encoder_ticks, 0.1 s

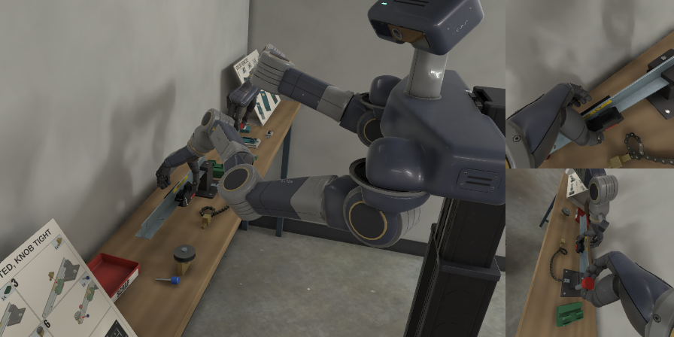R joints 9 107 101 67 -76 -112 -136, 500 -421 224, 16 0 -99, 42 91 7, 19, tips 15 29 124, 23 62 125, 7 63 125, -10 43 56, -22 41 51. L joints -29 76 -58 34 24 -75 59, 607 -191 106, 0 0 -100, -100 1 0, 71, tips 15 -4 124, 21 -89 125, 4 -91 125, -12 -91 122, -28 -93 108. Torso joints 596. Base. Camera 157 867 721, 20 -88 -44, -97 -24 5
2152,3267,3199,2815,1182,772,496,19,15,29,124,23,62,125,7,63,125,-10,43,56,-22,41,51,1723,2916,1393,2436,2324,1195,2721,71,15,-4,124,21,-89,125,4,-91,125,-12,-91,122,-28,-93,108,596,0,0,2048

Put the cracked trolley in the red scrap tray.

2152,3267,3199,2815,1182,772,495,4,16,48,118,21,52,121,7,54,121,-10,43,56,-21,41,52,1720,2895,1390,2427,2313,1220,2730,70,15,-4,124,21,-89,125,4,-89,125,-13,-90,122,-28,-91,108,596,0,0,2048
